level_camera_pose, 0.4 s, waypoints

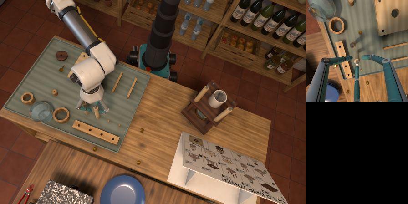R -112 905 344, 0 100 0, 89 0 45, 35, tips 0 -23 200, 21 12 200, -21 12 200. Base. Camera 1037, 13 91 39, 99 -15 0
R472726336500600500589500545035t500500500i500500500m500500500 B500500500

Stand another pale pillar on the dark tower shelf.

R472729336500600500589500545035
